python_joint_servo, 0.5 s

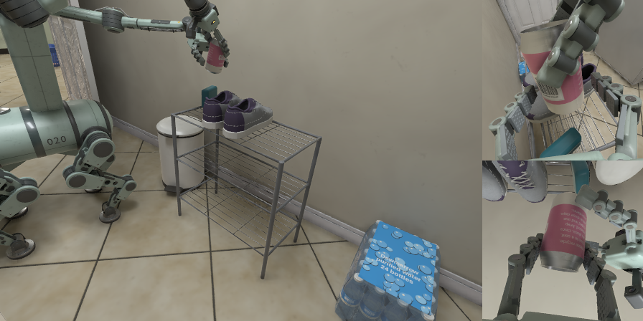R joints 115 -17 105 103 109 90 92, 614 -394 784, 63 27 -73, -13 96 24, 63. L joints 80 -17 -77 37 -54 50 -57, 605 -381 731, -9 -90 -43, -99 5 12, 94. Torso joints 129. Camera 4 -1240 916, 58 64 -50, 77 -64 6
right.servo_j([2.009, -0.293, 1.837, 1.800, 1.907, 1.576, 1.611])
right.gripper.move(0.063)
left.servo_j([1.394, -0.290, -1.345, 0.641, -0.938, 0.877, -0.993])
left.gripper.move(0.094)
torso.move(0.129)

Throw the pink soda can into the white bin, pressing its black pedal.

right.gripper.move(0.059)
left.servo_j([1.392, -0.316, -1.343, 0.606, -0.939, 0.876, -1.007])
left.gripper.move(0.060)
